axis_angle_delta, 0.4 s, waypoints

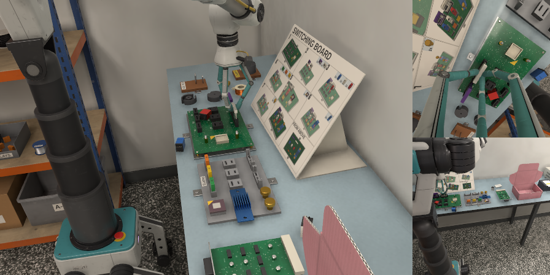R 541 -54 59, 2 0 -100, -100 -2 -2, 4, tips 0 -12 198, 4 5 198, -4 5 198. Base. Camera 388 -1090 616, 5 84 -53, 99 -12 -9

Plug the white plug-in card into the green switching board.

position: -0.1 0.1 0.7; gripper: 1.0; thumb: 0.0 -0.4 0.0; index: 0.3 0.1 0.0; middle: -0.3 0.1 0.0
base: 0.0 0.0 0.0
